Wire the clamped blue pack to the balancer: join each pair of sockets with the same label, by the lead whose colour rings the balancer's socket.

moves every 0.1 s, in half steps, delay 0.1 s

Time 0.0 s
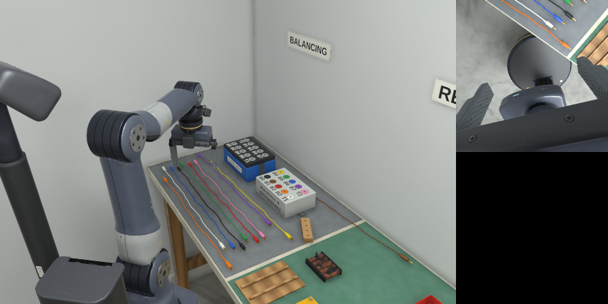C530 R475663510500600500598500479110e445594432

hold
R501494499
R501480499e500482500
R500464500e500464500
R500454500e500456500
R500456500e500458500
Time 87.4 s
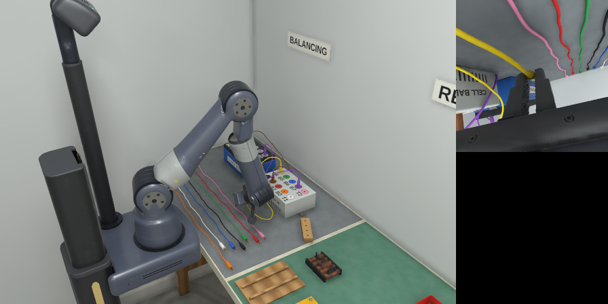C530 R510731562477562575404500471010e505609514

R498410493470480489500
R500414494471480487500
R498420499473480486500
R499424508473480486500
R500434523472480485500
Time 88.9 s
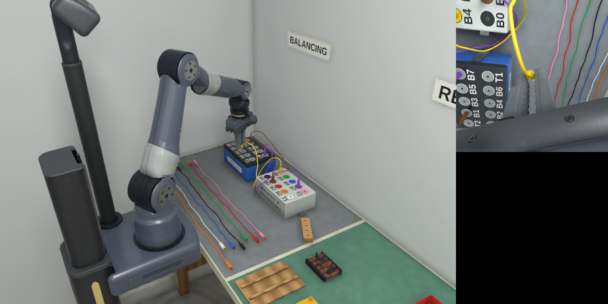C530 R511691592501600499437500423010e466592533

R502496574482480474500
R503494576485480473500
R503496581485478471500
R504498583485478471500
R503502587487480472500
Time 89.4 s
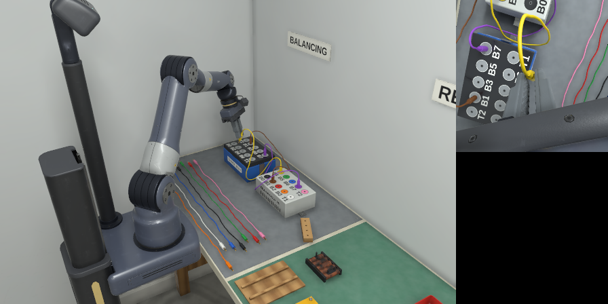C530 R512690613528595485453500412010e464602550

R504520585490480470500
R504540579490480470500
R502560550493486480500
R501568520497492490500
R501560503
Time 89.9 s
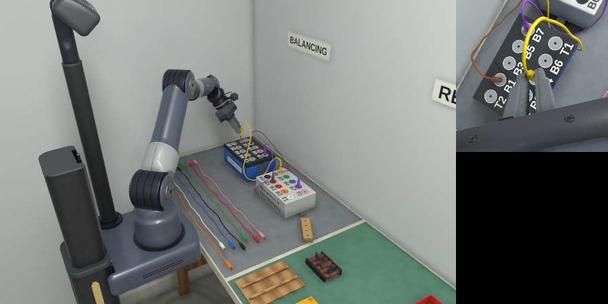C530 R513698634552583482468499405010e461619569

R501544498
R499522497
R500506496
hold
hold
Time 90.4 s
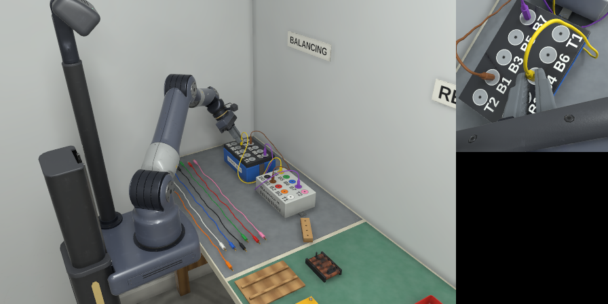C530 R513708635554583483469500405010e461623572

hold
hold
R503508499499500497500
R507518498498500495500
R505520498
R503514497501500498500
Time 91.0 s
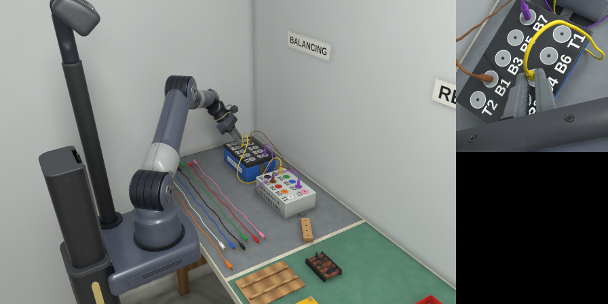C530 R514710635555581482469500405010e461624573

R501510498
R499510497
hold
R499502497500500500500
hold
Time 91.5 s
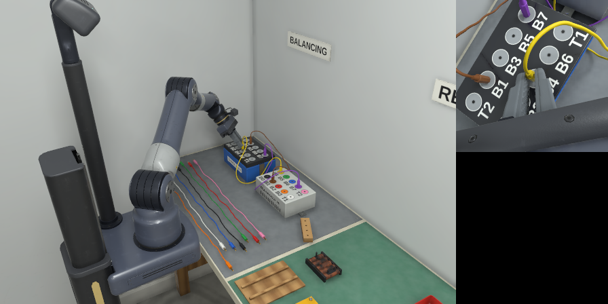C530 R514714635556581482469500405010e462626574

hold
R499506497
R499514497
R501522498501500503500
R501528498502500505500
R501528498
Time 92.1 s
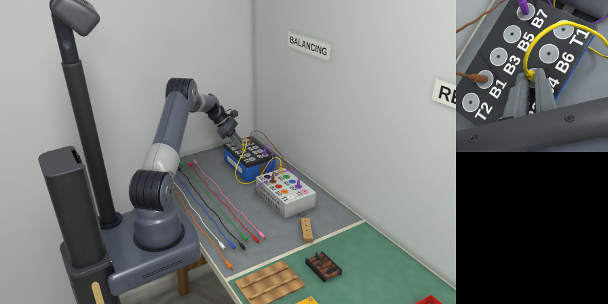C530 R514715635556581482469500405010e462627574

R501532496
R501528496
hold
hold
R501510498499500504500
R499498497499500502500
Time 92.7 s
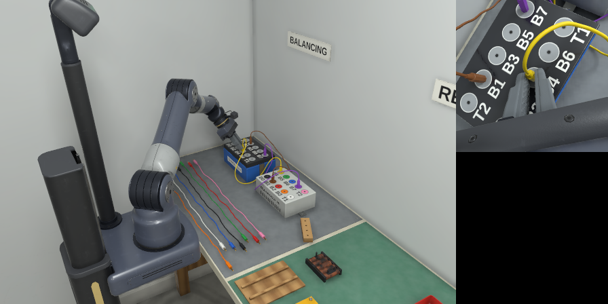C530 R514717635556581482469500405010e462628575

R499496497
hold
hold
R499494497500500500500
R499494497500500500510
hold
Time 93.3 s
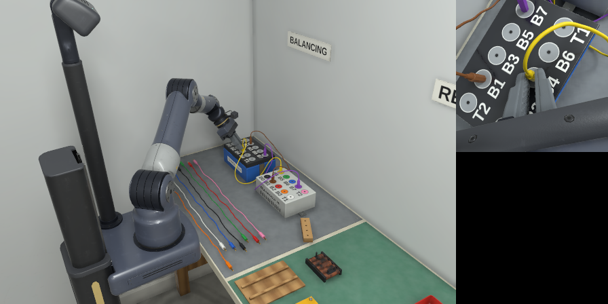C530 R514717635556581482469500405010e462628574

hold
hold
R498492499
R489454502
R479414505
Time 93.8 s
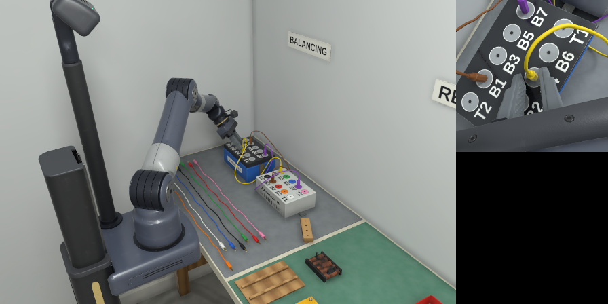C530 R514715635556581481469500405020e462627574

R473402503504502506500
R474416496508506512500
R462444492516510519500
R447470493521512523500
R439492492524514526500
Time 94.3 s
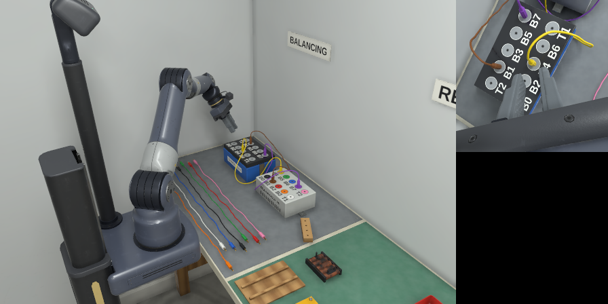C530 R505695635546588487464505407020e459616567

R439502492523514528500
R443504493523514530500
R445506494523514528503
R446510494523514528500
R446512494523514528500
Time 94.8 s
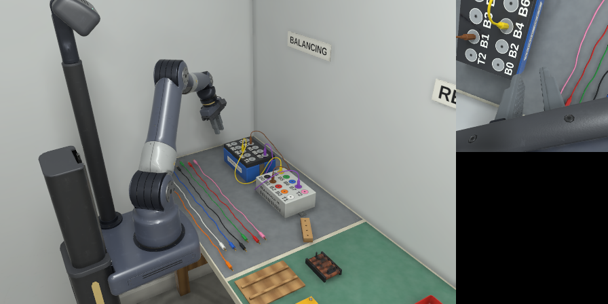C530 R489696634522598503450514414023e457606558

R450514496523514528500
R452516497523514528500
R456522496523514528500
R460526498524512526500
R465530497523512528500
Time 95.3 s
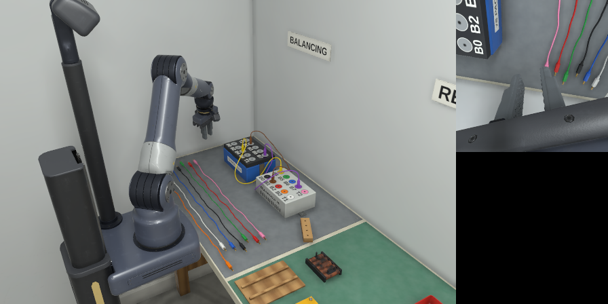C530 R476701634498597523436517425023e457601551

R470534499523512528500
R477536500523514528500
R482540502523514528500
R489542502523514528500
R492544503523514528500
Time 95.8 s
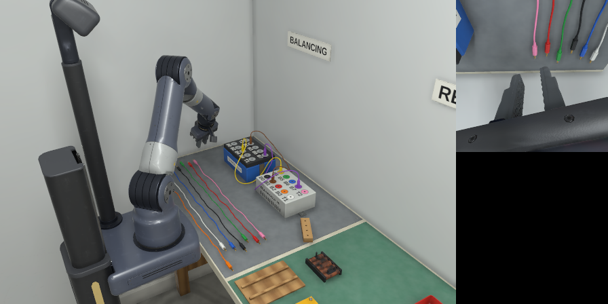C530 R470710634480588543424514436023e460601551

R494542504524514526500
R495544502524514526500
R497546503524514526500
R499544504522512526500
R499540504519510522500
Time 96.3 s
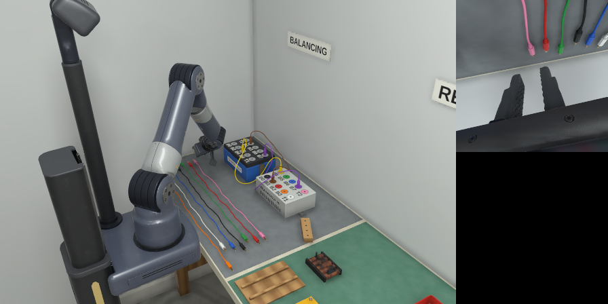C530 R468724636466568565414505450023e469610558

R499532502517510517500
R500518500509506510500
hold
R500498500502500501500
hold
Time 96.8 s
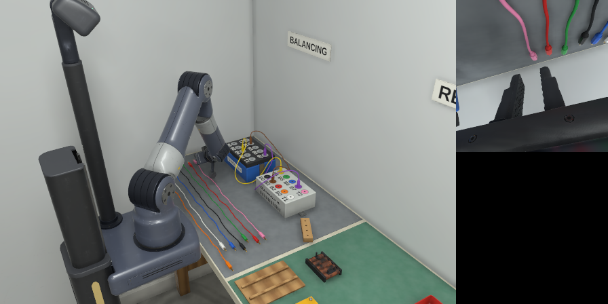C530 R468730636463558573411500455023e475619564

R499498497
R497500503500500500496
R482510530500498500500
R468522556500498500497
R464528561
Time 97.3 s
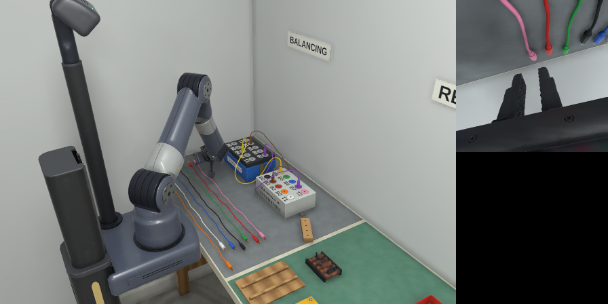C530 R466732641462557573411500454018e474621565

R469528552500498500500
R481528533
R490526515
R496524505
R498520499
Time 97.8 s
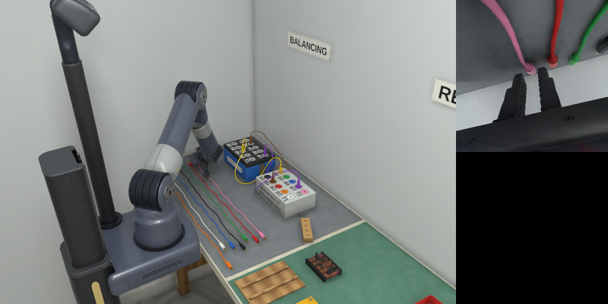C530 R460740651461557572412499453018e469630574

hold
hold
R501502498500500500482
R501500498
hold
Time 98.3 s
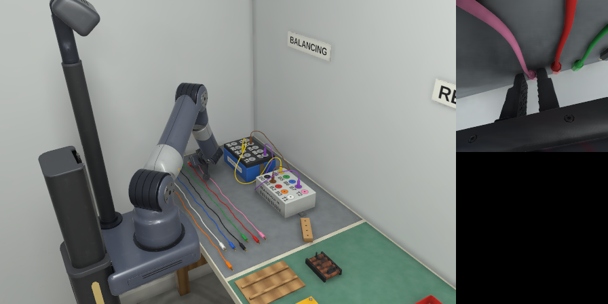C530 R460741652462557573412500453012e470632575

hold
hold
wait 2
R498480495
R498458495498498499500
R497438497491492495500
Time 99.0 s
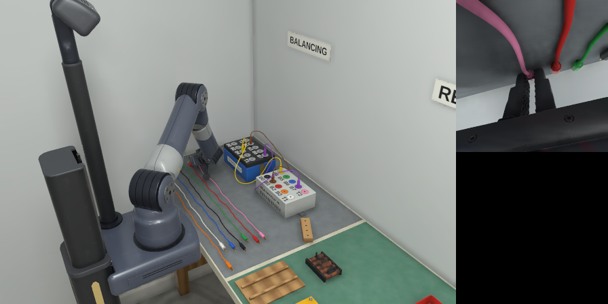C530 R460740652461557572412500453010e469631574

R496432494483482489500
R498432493478476485500
R501436492476476484500
R503440493475476482500
R505444491476476480500
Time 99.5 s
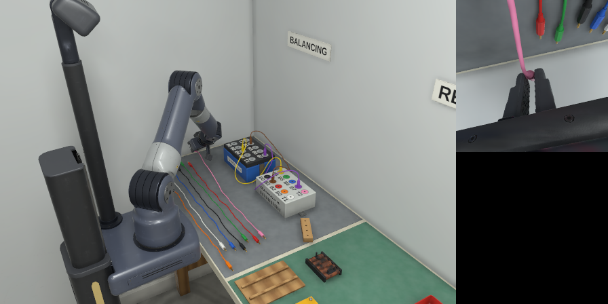C530 R459724650458571556420500440010e466618566

R510446491478476479500
R514448492480474479500
R517450494481474478500
R521454495481476478500
R527456497481476476500
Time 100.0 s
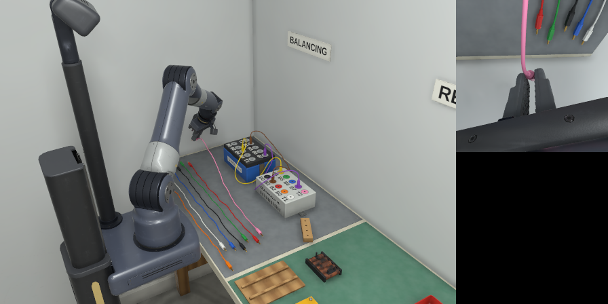C530 R462711649462586533434500425010e462613563

R533458498484476475500
R537462499484476475500
R540464502486476475500
R544468504487474473500
R548472503489474472500
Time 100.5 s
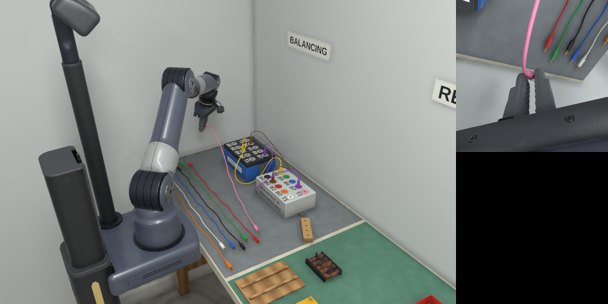C530 R472699649480598510455500411010e461616566

R550476504489476472500
R553480507492476471500
R555484508494476472500
R557486509494476470500
R558490510494476470500
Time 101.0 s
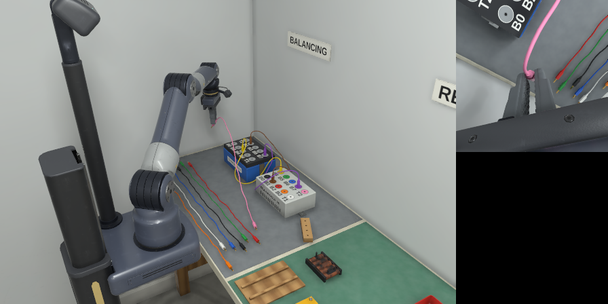C530 R486693652505600499476500403010e461622571

R560490510496474471500
R562492511498476471500
R563494514499476470500
R565500514501476468500
R565506514503476469500
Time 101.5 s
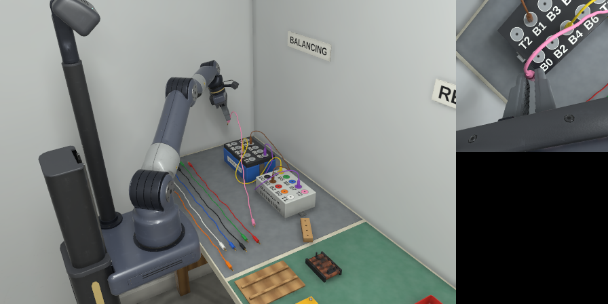C530 R503691655532595499499500400010e462627574

R561520513503476469500
R553536514504476472500
R533552508503484480500
R516562502504492491500
R505558498
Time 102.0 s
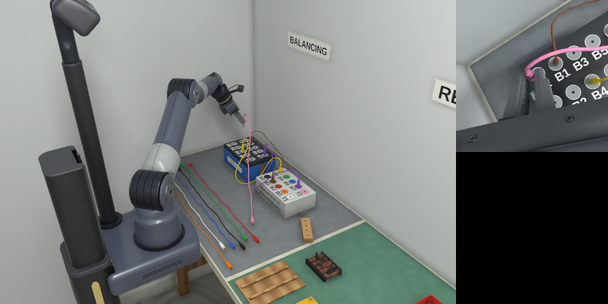C530 R517697659553584510519500402010e463628574

R501544496
R499522497500500500500
hold
hold
hold
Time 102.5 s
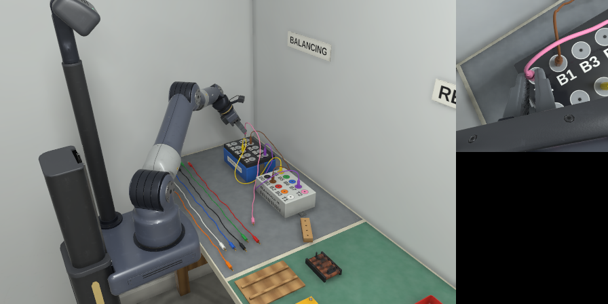C530 R518709659555583512521500402010e464631576

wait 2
R505508498499500497500
R508518497498500495500
R505520498500500496500
R501512498
R501510498501500498500
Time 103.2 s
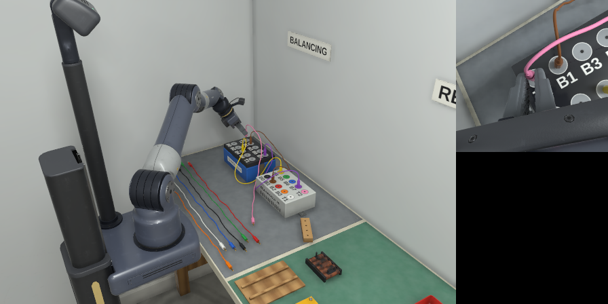C530 R519712659557582511521499402010e464633577

R501510496
R499506497
hold
hold
R499508497
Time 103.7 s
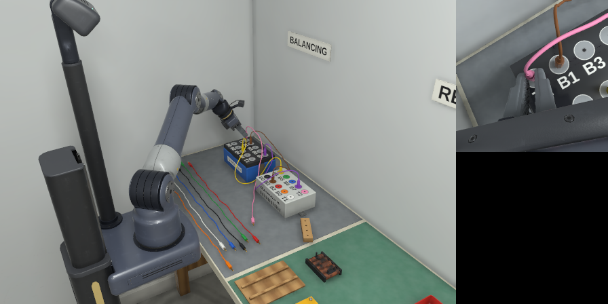C530 R519714659558581511521499402010e464634578

R500516496499500502500
R501522496499500504500
R501526496
R501528496499500504500
R501532496
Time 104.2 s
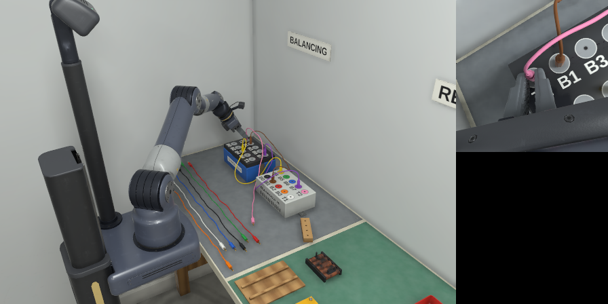C530 R519716660557581511521499402010e464636578

R501528496
hold
hold
R501518496
R501510496499500504500
R500504496499500502500
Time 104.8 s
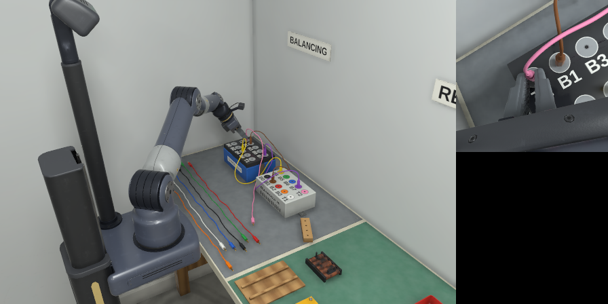C530 R519717660558581511521499402010e464636578

R499498497
R499496497
R499496497500500500500
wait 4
R499496497500500500510
hold
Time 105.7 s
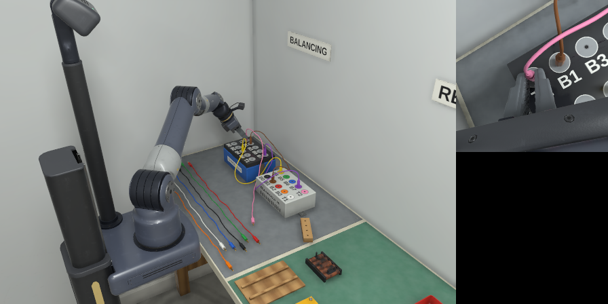C530 R519717660557581511521499402010e464636578

hold
hold
R495474496
R483430494
R480398486497498501500
